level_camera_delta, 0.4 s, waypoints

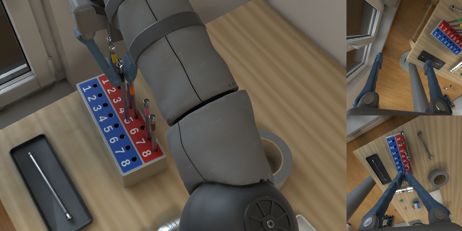R -68 498 396, 0 100 0, 93 0 38, 6. L -333 472 496, 0 100 0, 80 0 -60, 124. Camera 713, 2 84 54, 100 -2 0

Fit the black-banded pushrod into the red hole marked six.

R523507498500500500494 L500500500
